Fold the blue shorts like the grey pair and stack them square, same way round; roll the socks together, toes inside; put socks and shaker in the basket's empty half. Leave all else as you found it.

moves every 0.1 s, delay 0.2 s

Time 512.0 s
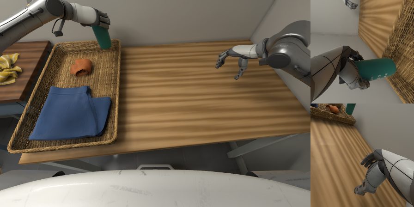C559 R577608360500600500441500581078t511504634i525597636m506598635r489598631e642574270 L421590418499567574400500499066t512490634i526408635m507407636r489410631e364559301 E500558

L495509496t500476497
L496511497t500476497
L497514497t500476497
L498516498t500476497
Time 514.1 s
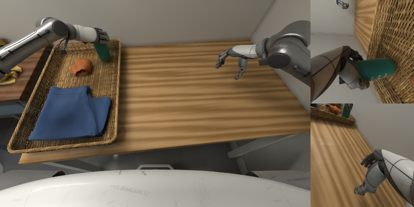C559 R577608360500600500441500581078t511504634i525597636m506598635r489598631e642574270 L417610417499567574400500499066t512490634i525408635m506408635r489410632e365568298 E500558

Lt500475497
L500500498t500475497
L500502498t500475497
L500503499t499475497
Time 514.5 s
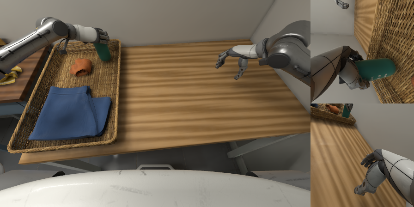C559 R577608360500600500441500581078t511504634i525597636m506598635r489598631e642574270 L417610416499567574400500499066t512490634i525408635m506408635r489410631e365568298 E500558

L500503499t499475497
L500503499t499475497i500513500
L500503499t499475497
L500502498t499475497
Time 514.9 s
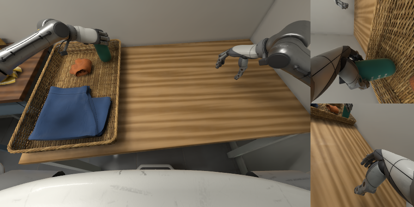C559 R577608360500600500441500581078t511504634i525597636m506598635r489598631e642574270 L417612417499567574400500499066t512490634i525408635m506408635r489410631e365569298 E500558

L500501498t499475497i499513499
L500501498t499475497
L500502499t499475497
L500503499t499475497
Lt499475497
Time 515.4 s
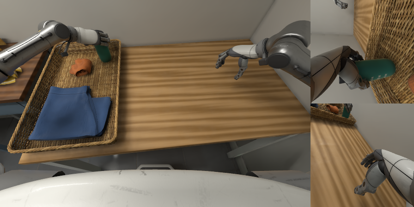C559 R577608360500600500441500581078t511504634i525597636m506598635r489598631e642574270 L417612417499567574400500499066t512490634i525408636m506408635r489410631e365570298 E500558

L500499499500500500500t499475497
Lt499475497r500504500
Lt499475497
Lt499475497
Lt499475497
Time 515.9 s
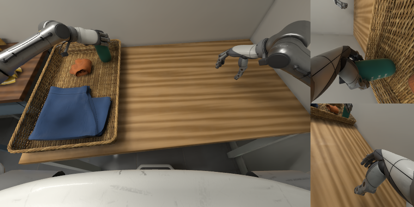C559 R577608360500600500441500581078t511504634i525597636m506598635r489598631e642574270 L417612417499567575400500499066t512490634i525408636m506408635r489410631e365570298 E500558

Lt499475497
Lt499478497i499511499r500503500
L499500498t499490500i500505500m500503500r500501500
Lt500501500i500499500m500499500r500499500
hold
L500499499i500499500m500499500r500499500
Lt500501500i500499500m500499500r500499500
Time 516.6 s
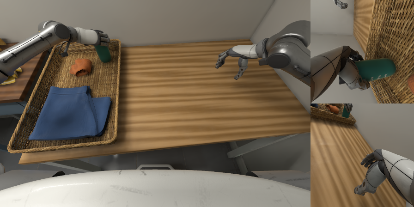C559 R577608360500600500441500581078t511504634i525597636m506598635r489598631e642574270 L417613417499567575400500499069t512492634i525406635m506406635r489409631e365570298 E500558

Lt500501500i500498500m500498500r500498500
Lt499506500i500494500m500495500r500494500
Lt499508500i500492500m500492500r500490500
Lt498510500i500490500m500489500r500488500
Lt498510500i499492500m500489500r500489500
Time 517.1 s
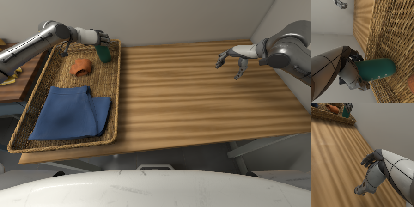C559 R577608360500600500441500581078t511504634i525597636m506598635r489598631e642574270 L417613417499567574400500499080t511497634i525401636m506401635r489403631e365570298 E500558

Lt498510499i500490499m500490500r500491500
Lr500492500
Lr500494500
Li500499500
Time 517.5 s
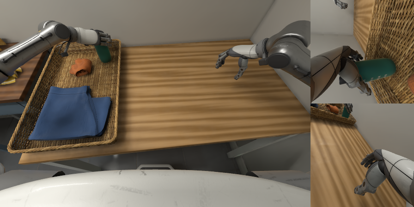C559 R577608360500600500441500581078t511504634i525597636m506598635r489598631e642574270 L417613417499567575400500499104t509509633i525388635m506389635r489390631e365570298 E500558

Lm500499500r500499500
hold
hold
hold
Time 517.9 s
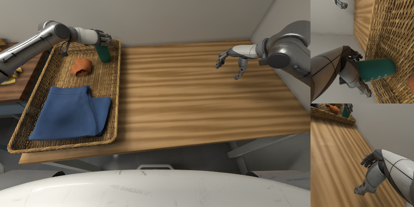C559 R577608360500600500441500581078t511504634i525597636m506598635r489598631e642574270 L417613417499567575400500499104t509510633i525387635m506387635r489387631e365570298 E500558

hold
L500498492
L500497486
L500496482
L501495480500500500500
L500495478
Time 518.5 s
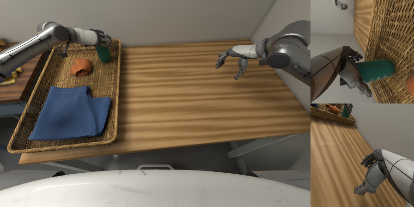C559 R577608360500600500441500581078t511504634i525597636m506598635r489598631e642574270 L417612413499567575400500499104t509510633i525387635m506387635r489387631e362569294 E500558

L500493477
L500489476
L500487475
L500485475
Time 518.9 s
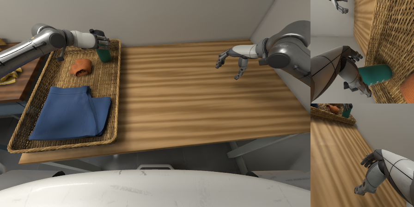C559 R577608360500600500441500581078t511504634i525597636m506598635r489598631e642574270 L417610404499567574400500498104t509510633i525387635m506387635r489387631e357566287 E500558

L499483476499500500500
L498481477497500499500
L495481479494499499500
L491479480493498498500
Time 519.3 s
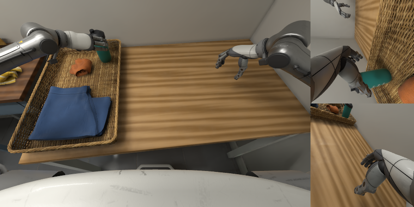C559 R577608360500600500441500581078t511504634i525597636m506598635r489598631e642574270 L417603394499567574400500498104t509510633i525387635m506387635r489387631e351561280 E500558

L488477481493498498500
L486478482492498498500
L485478484492498498500
L485480486492497497500
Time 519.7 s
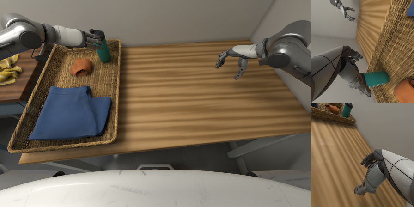C559 R577608360500600500441500581078t511504634i525597636m506598635r489598631e642574270 L413595386499574567400502495104t509510633i525387635m506387635r489387631e348551275 E500558

L486481487492497497500e496482493
Re500500501 L486483489492497498500e498483494
L485484490493496498500
L486487491493496498500
